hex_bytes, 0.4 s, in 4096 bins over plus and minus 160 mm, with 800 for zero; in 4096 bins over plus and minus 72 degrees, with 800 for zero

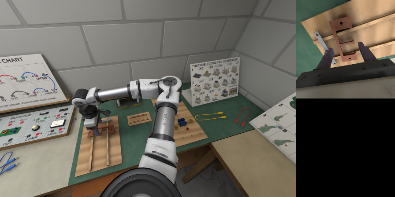R -274 536 329, 0 100 0, 17 0 -98, 70. Base. Camera 589, 0 69 72, 100 0 0

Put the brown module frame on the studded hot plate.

80280F82F8008008005CB800800800
